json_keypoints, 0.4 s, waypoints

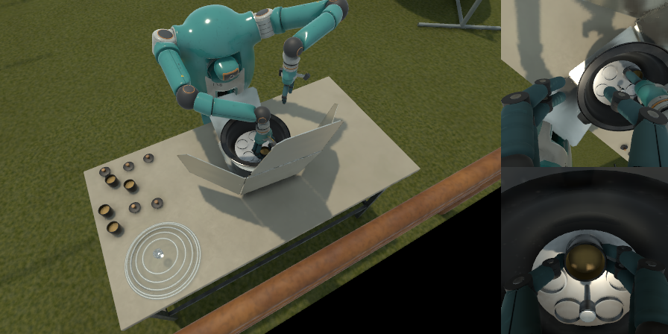R 508 77 115, 11 6 -99, 37 -93 -1, 43, tips 0 -30 145, 12 30 147, -12 30 146. L 386 213 322, 0 0 -100, 82 -58 0, 51, tips 0 35 146, 12 -33 147, -12 -34 147. Base. Camera 1190 -216 1185, -50 16 -85, 31 95 0
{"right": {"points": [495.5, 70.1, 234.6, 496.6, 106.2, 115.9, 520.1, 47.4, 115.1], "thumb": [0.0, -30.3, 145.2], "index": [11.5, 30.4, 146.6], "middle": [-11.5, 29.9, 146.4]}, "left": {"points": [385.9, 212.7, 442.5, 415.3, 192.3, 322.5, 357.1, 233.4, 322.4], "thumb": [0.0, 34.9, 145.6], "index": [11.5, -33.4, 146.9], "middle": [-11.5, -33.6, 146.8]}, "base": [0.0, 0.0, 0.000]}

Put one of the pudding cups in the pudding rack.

{"right": {"points": [494.2, 64.7, 264.2, 494.1, 103.7, 145.5, 519.8, 38.7, 144.6], "thumb": [0.0, -34.3, 145.3], "index": [11.5, 34.4, 146.7], "middle": [-11.5, 34.0, 146.6]}, "left": {"points": [385.9, 217.6, 442.8, 415.5, 197.1, 322.9, 357.0, 238.4, 322.7], "thumb": [0.0, 34.6, 145.8], "index": [11.5, -33.7, 146.9], "middle": [-11.5, -33.9, 146.9]}}
